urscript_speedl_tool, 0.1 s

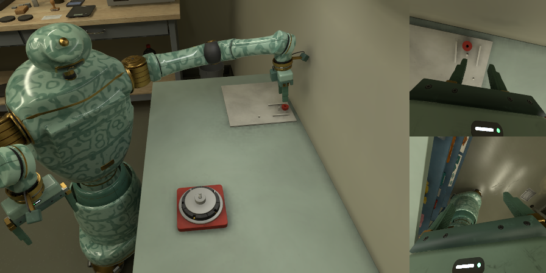R -404 617 385, 0 100 0, -68 0 -73, 110. L 279 639 937, 15 99 0, 4 -1 -100, 47. Base. Camera 748, -3 67 74, 100 4 0

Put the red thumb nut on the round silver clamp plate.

speedl(in_tool([0.000, 0.000, 0.000, 0.00, 0.00, 0.00]), a=5) # right
rq_move(0) # right
speedl(in_tool([0.077, -0.106, 0.103, -0.03, 0.00, -0.05]), a=5) # left
rq_move(145) # left
set_base([0.000, 0.000, 0.00])
